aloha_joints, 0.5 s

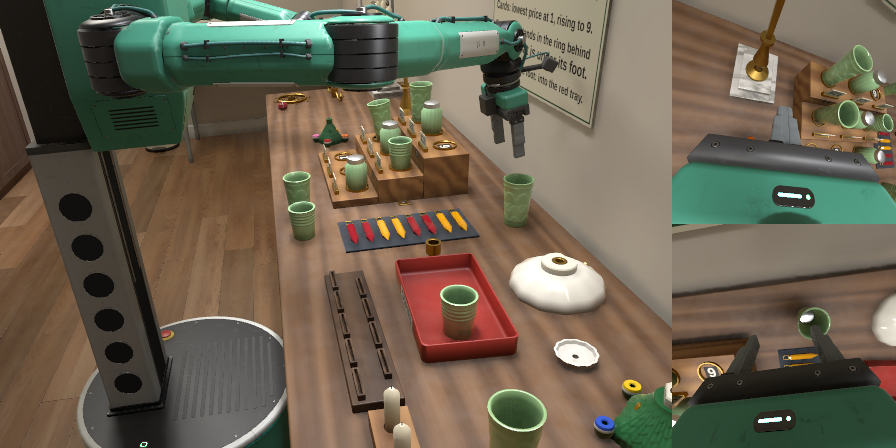R joints 91 27 -98 67 87 -74 38, 773 -188 914, 18 2 -98, 5 -100 -1, 77. L joints 96 83 -109 125 -123 39 -121, 560 358 944, 66 -26 -70, -9 -96 27, 0. Torso joints 603. Base. Camera 295 -1222 1313, 10 89 -46, 99 -14 -6
[1.681, 1.442, -1.903, 2.190, -2.139, 0.677, -2.119, 0.00, 1.581, 0.467, -1.709, 1.164, 1.526, -1.300, 0.669, 0.70, 0.603, 0.000, 0.000, 0.000]

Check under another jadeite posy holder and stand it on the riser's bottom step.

[1.680, 1.442, -1.904, 2.189, -2.141, 0.676, -2.117, 0.01, 1.537, 0.512, -1.708, 1.118, 1.506, -1.266, 0.641, 0.70, 0.604, 0.000, 0.000, 0.000]
